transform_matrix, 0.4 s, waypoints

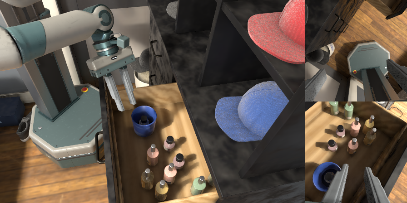R 644 -173 982, 46 -19 -87, -28 -96 5, 34. L 342 122 1267, 0 0 -100, 0 -100 0, 128. Camera 964 -531 1564, -34 54 -77, 83 55 2
right matrix: 0.841 -0.285 0.460 0.644 -0.222 -0.957 -0.186 -0.173 0.493 0.054 -0.868 0.982; gripper: 0.034
left matrix: 1.000 0.001 0.000 0.342 0.001 -1.000 0.001 0.122 0.000 -0.001 -1.000 1.267; gripper: 0.128

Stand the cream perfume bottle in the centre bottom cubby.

right matrix: 0.769 -0.364 0.526 0.662 -0.299 -0.932 -0.207 -0.100 0.565 0.002 -0.825 0.885
left matrix: 1.000 0.001 0.000 0.342 0.001 -1.000 0.000 0.122 0.000 0.000 -1.000 1.267
